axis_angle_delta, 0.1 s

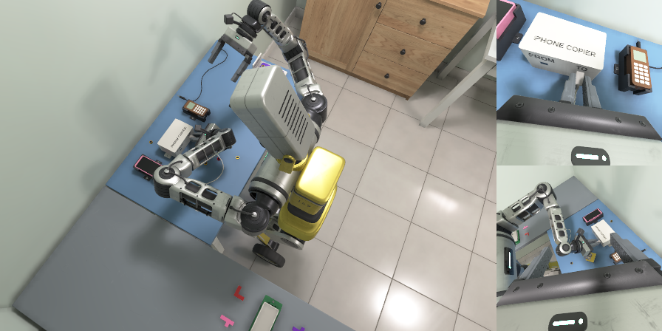R 375 -155 366, 21 80 -56, 95 -31 -9, 110. L 458 -9 43, 78 4 -62, 5 -100 0, 15. Base. Camera -25 397 1151, 18 -34 -92, -88 -48 0

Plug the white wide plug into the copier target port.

right position: 0.0 0.0 0.0
left position: -0.1 0.0 0.1; rotation: 0.01 0.02 1.00 0.5; gripper: 3.2
base: 0.0 0.0 0.0
